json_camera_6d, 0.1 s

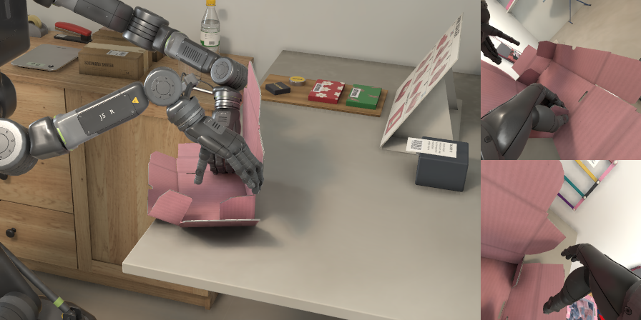R -24 40 1437, 6 90 44, 97 6 -24, 96, tips 15 -12 123, 21 106 124, 4 107 125, -12 107 122, -28 104 102. L -50 19 1755, 4 90 44, 19 -44 88, 0, tips 16 -40 125, 21 -55 125, 4 -49 124, -13 -51 121, -28 -50 109. Base. Camera 1680, 4 -89 -46
{"right": {"position": [-0.024, 0.040, 1.437], "rotation": [0.244, -0.436, 0.866, 0.968, 0.055, -0.244], "gripper": 0.096, "thumb": [0.015, -0.012, 0.123], "index": [0.021, 0.106, 0.124], "middle": [0.004, 0.107, 0.125], "ring": [-0.012, 0.107, 0.122], "little": [-0.028, 0.104, 0.102]}, "left": {"position": [-0.050, 0.019, 1.755], "rotation": [-0.981, -0.046, 0.190, 0.191, -0.438, 0.878], "gripper": 0.000, "thumb": [0.016, -0.040, 0.125], "index": [0.021, -0.055, 0.125], "middle": [0.004, -0.049, 0.124], "ring": [-0.013, -0.051, 0.121], "little": [-0.028, -0.050, 0.109]}, "base": [0.000, 0.000, 0.000]}

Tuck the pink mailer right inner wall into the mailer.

{"right": {"position": [0.003, 0.064, 1.441], "rotation": [0.207, -0.442, 0.873, 0.977, 0.138, -0.162], "gripper": 0.096, "thumb": [0.015, -0.012, 0.123], "index": [0.021, 0.106, 0.124], "middle": [0.004, 0.107, 0.125], "ring": [-0.013, 0.107, 0.122], "little": [-0.028, 0.104, 0.103]}, "left": {"position": [-0.058, 0.037, 1.766], "rotation": [-0.979, -0.064, 0.193, 0.201, -0.437, 0.877], "gripper": 0.000, "thumb": [0.017, -0.057, 0.118], "index": [0.020, -0.046, 0.122], "middle": [0.005, -0.046, 0.123], "ring": [-0.013, -0.051, 0.120], "little": [-0.028, -0.050, 0.109]}, "base": [0.000, 0.000, 0.000]}
